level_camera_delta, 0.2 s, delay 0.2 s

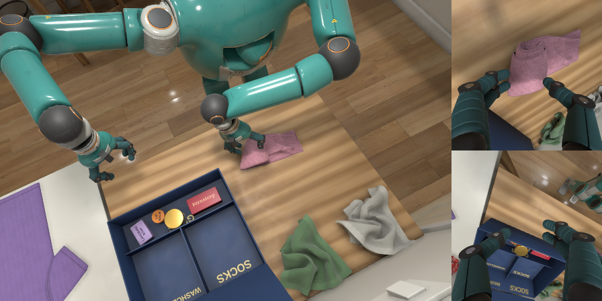R -349 663 245, 0 100 1, 57 -1 82, 52, tips 0 -35 145, 12 34 147, -12 34 147. L -3 790 338, 33 94 -3, 94 -33 -7, 54, tips 0 36 145, 12 -35 147, -12 -35 147. Base. Camera 852, -9 92 38, 100 9 0

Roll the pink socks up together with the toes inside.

R500500500t500500500i500500500m500500500 L499528501500501500501t500500500i500499500m500499500
